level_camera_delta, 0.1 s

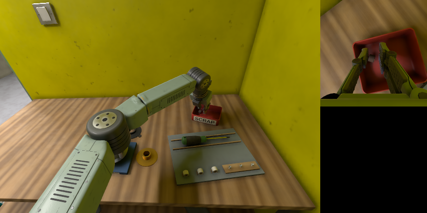R 189 471 627, 26 87 42, 78 7 -62, 24. Base. Camera 511, -3 58 81, 100 6 0

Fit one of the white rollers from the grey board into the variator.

R500500500 B500500500
